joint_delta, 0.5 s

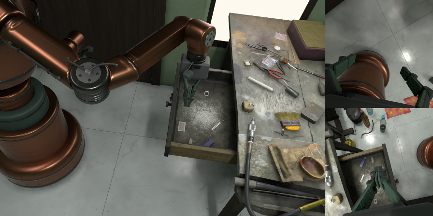R joints 29 75 -13 86 70 -106 -39, 510 -681 843, -13 -13 -98, -70 71 0, 0. L joints 10 -4 -53 94 0 -100 56, 347 -56 522, 0 0 -100, 0 -100 0, 138. Torso joints 310. Camera 13 -1098 1584, 42 47 -78, 79 -61 6

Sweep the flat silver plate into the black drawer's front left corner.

R472517531529513511511501 L504504497508489506502500 T449
